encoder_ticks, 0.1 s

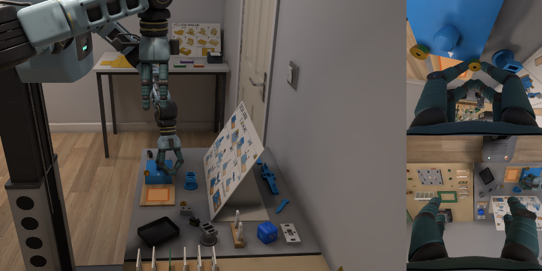R joints 1 96 18 128 -73 101 130, 343 -337 1292, 0 0 -100, 0 100 0, 112, tips 19 -66 131, 19 66 131, -19 66 131, -19 -66 131. L joints 43 29 -94 89 -129 46 83, 366 24 871, 6 -34 -94, 97 25 -2, 15, tips 19 16 130, 19 -15 130, -19 -5 130, -19 6 130. Torso joints 919. Base. Camera 387 -1146 1572, 7 90 -43, 100 -7 2
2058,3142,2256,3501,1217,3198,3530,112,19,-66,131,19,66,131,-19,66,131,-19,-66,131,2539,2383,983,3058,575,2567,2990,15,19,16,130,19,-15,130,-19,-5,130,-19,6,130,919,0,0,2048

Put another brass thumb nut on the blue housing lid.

2058,3142,2256,3501,1217,3198,3530,112,19,-66,131,19,66,131,-19,66,131,-19,-66,131,2539,2382,983,3058,576,2566,2991,19,19,19,130,19,-18,130,-19,-9,130,-19,9,130,919,0,0,2048
